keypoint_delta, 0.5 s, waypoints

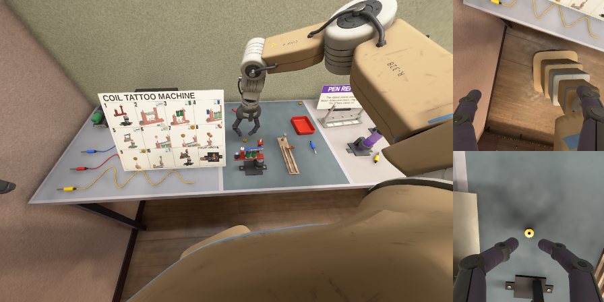R 83 480 448, 0 100 0, 99 0 13, 26, tips 0 -22 146, 0 21 147. L -376 192 53, 0 100 0, 92 0 38, 126, tips 0 75 146, 0 -74 147. Base. Camera 1358, 0 81 59, 100 0 0

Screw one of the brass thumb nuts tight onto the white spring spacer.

R501543500504500501495500500t500500500i500500500 L500500500 B500500500
